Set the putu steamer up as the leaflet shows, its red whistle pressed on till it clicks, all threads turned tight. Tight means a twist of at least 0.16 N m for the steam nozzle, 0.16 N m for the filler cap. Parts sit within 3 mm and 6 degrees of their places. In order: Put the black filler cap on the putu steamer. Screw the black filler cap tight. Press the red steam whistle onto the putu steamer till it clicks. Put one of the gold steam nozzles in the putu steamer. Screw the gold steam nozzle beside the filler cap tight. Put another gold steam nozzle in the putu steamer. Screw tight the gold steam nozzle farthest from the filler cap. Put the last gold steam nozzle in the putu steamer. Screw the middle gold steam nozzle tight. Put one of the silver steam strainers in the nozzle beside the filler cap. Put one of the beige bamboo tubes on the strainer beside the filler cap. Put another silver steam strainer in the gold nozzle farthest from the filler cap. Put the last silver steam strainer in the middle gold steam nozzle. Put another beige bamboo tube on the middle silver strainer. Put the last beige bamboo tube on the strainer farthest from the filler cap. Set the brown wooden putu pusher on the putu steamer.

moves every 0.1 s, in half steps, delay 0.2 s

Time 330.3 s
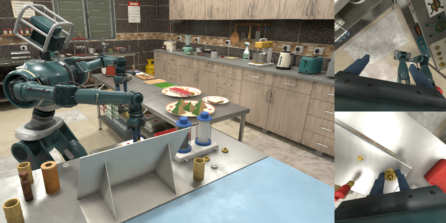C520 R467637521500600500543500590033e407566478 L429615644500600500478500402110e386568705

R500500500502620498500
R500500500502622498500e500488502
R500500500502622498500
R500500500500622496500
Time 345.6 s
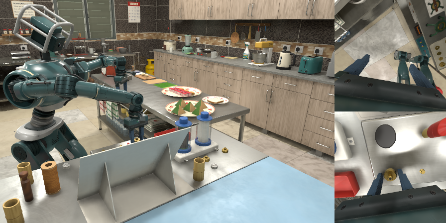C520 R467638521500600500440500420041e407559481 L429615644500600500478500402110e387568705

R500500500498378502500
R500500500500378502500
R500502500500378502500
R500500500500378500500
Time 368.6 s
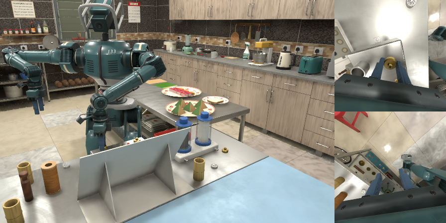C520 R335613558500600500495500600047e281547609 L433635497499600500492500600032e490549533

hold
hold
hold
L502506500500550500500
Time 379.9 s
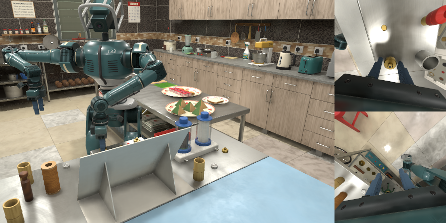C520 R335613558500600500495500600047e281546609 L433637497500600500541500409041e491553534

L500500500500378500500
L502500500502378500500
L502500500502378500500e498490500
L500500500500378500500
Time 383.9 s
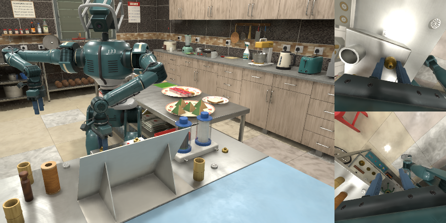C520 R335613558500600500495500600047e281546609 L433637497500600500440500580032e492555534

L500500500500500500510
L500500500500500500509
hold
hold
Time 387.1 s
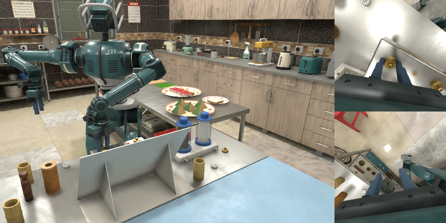C520 R335613558500600500495500600047e281546609 L433637497500600500565500576033e490551533

L500500500500596500500
L500500500500618500500
L500500500498622500500
L500500500498622500500
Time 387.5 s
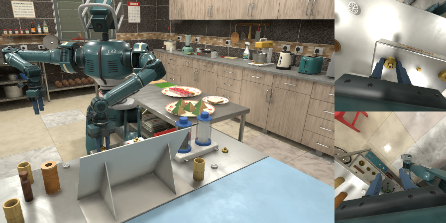C520 R335613558500600500495500600047e281546609 L433637497500600500592500539033e491552533

L500500500500622500500e500500500
L500500500500622500500
L500500500498622500500
L500500500498622500500
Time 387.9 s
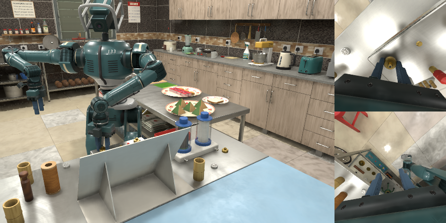C520 R335613558500600500495500600047e281546609 L433638497500600500588500452033e491553534

L500500500498622500500
L500500500498622498500e500500500
L502500500498622498500
L502500500498624500500
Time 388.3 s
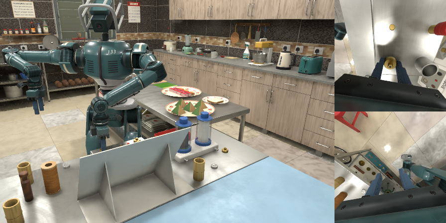C520 R335613558500600500495500600047e281547609 L433638497500600500517500402033e491554534

L500500500498624500500e500498500
L500500498498622500500
L500500498498622500500
L500500498498622500500
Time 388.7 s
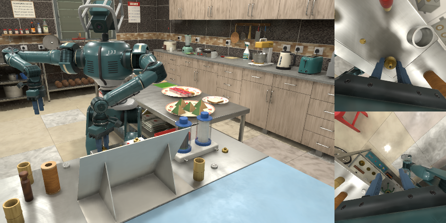C520 R335613558500600500495500600047e281546609 L433638497500600500433500426033e491554534

L500500498498622500500
L500500498498622500500
L500500498498622500500e500496500
L500500498500622500500
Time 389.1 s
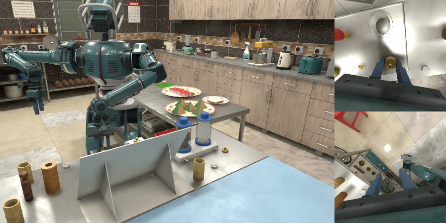C520 R335613558500600500495500600047e281546609 L433638497500600500400500506033e492555534

L500500498500614500510
L500500500500572500508
L500502500500528500500
hold
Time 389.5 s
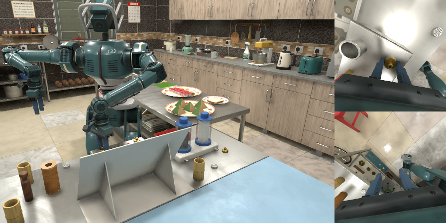C520 R335613558500600500495500600047e281546609 L433638497500600500437500578040e491555534

L500500500500492500500
L500500502500450500500
L500500500500404500500
L500500500500382500500
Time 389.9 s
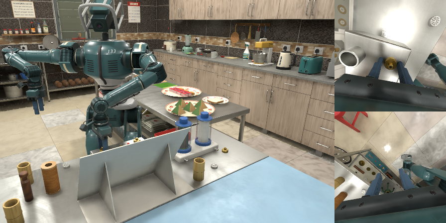C520 R335613558500600500495500600047e281546609 L433638497500600500436500577041e492555534

L500500500500380500500e500494500
L500500500500378500500
L500500500500378502500
L500500500500378502500
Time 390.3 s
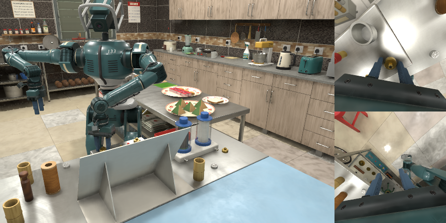C520 R335613558500600500495500600047e281546609 L433638497500600500400500503041e491555534

L500500500500378500500e496496498
L498498500502378500500
L500498500500378502500
L502500500500376500500
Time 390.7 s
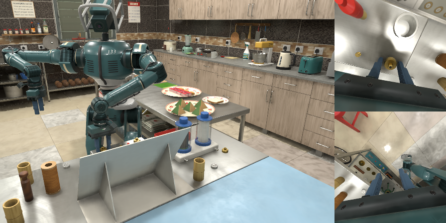C520 R335613558500600500495500600047e281547609 L433638497500600500435500424041e491554534

L502502500500378500500e494492498
L498500500500378500500
L498500500500378500500
L500502500502378500500
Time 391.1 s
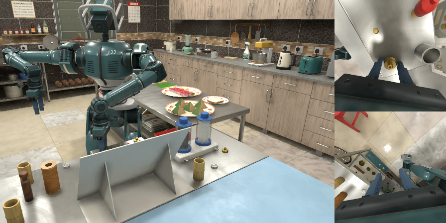C520 R335613558500600500495500600047e281546609 L433638497500600500519500402041e491553533

L500500500500378502500
L500500500500378500500
L502500500500378500500
L500500500500378500500e496494498
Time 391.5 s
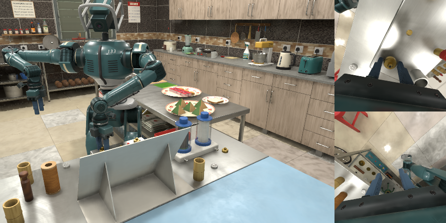C520 R335613558500600500495500600047e281546609 L433638497500600500589500454041e491553534

L500500500500378500500
L500498500500378500500
L500498500500386502500
L500500500500428502500
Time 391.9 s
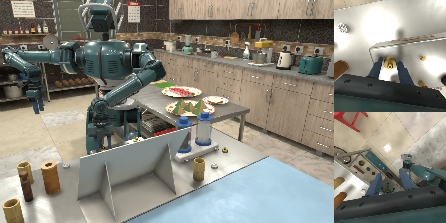C520 R335613558500600500495500600047e281546609 L433638497500600500591500541041e490552533

L500500500500472500500
hold
hold
L500500500500502500480
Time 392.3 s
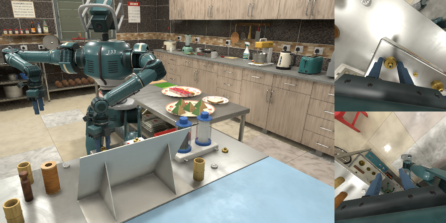C520 R335613558500600500495500600047e281546609 L433638497500600500565500576041e491552533

hold
hold
hold
L500500500500508500500
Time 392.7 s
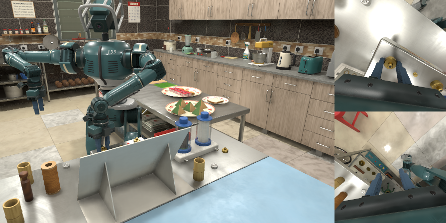C520 R335613558500600500495500600047e281546609 L433638497500600500566500576033e491552533

L500500500500550500500
L500502500500594500500e500500500
L500502500500618500500
L500500500500622500500
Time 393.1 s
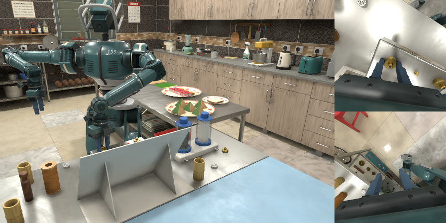C520 R335613558500600500495500600047e281546609 L433638497500600500582500557033e491552533

L500500500500622500500
L500500500500622500500
L500500500498622500500e500498500
L500500500498622500500
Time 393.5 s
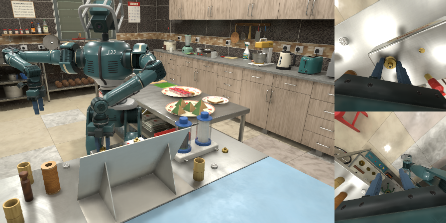C520 R335613558500600500495500600047e281547609 L433638497500600500596500473033e491554534

L502500500498622498500
L502500500498622498500
L502500500498622498500
L502500500498622500500
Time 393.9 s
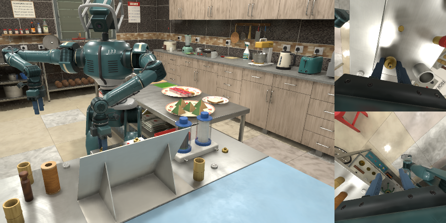C520 R335613558500600500495500600047e281546609 L433638497500600500539500408033e491554534

L502500500498622500500
L502500498498622500500e500494500
L502500498498622500500
L502500498498622500500
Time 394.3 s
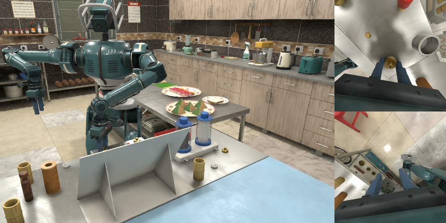C520 R335613558500600500495500600047e281546609 L433638497500600500452500412033e491554534

L502500498498622500500
L502500498498624500500
L500500498498622500500
L500500498498622500500
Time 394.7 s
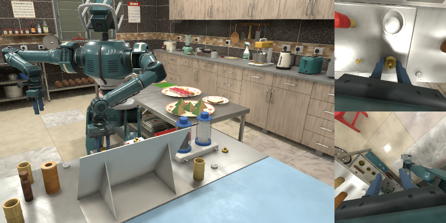C520 R335613558500600500495500600047e281546609 L433638497500600501401500483033e491555534

L500500498498624500500
L502500500500616500500
L502500500500574500500
hold
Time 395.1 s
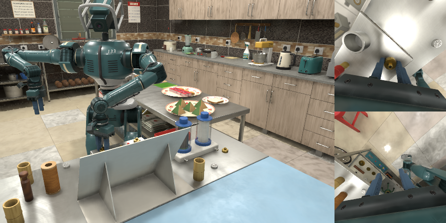C520 R335613558500600500495500600047e281546609 L433638497500600500424500565032e492556534

hold
hold
L500500500500502500514
hold
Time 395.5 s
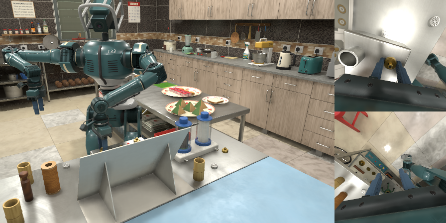C520 R335613558500600500495500600047e281546609 L433638497500600500440500580033e492556534

L500500500
hold
L500492500500492500500e498488498
L500476500500480500500
